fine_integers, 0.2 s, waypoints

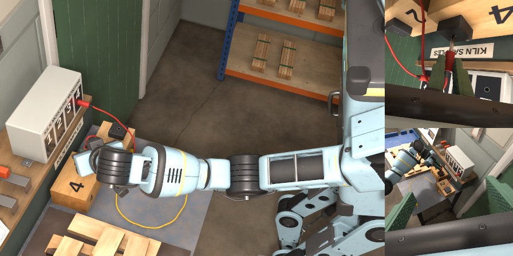R 393 -160 565, 60 63 -50, 80 -49 34, 110. L 674 191 132, 50 -58 -64, 76 65 0, 13. Base. Camera 379 927 1132, 5 -66 -75, -98 -19 11
39332,-15950,56523,-21023,-14577,-14490,11000,67427,19096,13209,9681,20975,-4484,1323,0,0,0

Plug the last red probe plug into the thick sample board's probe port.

39323,-15967,56487,-21023,-14577,-14488,11000,67398,19188,12109,9586,21009,-4440,28,-18,5,3
